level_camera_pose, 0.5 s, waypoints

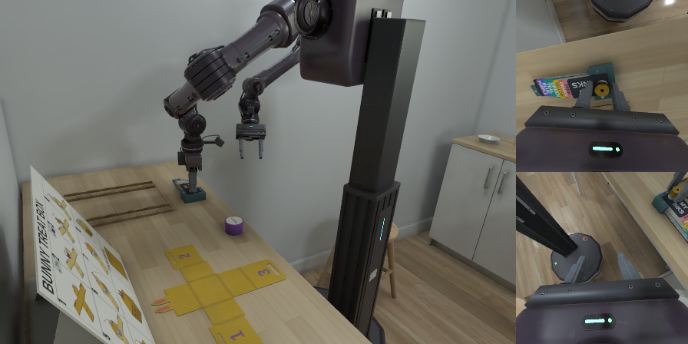R 1 474 1329, 8 75 -66, -99 -1 -13, 59. L -185 512 1117, -1 100 0, 25 1 -97, 34. Base. Camera 1379, 2 38 93, 100 -5 0
R500618582508575434401499487059 L454628529499600500525501403034 B500500500

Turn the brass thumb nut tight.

L454628529499600500525501403014
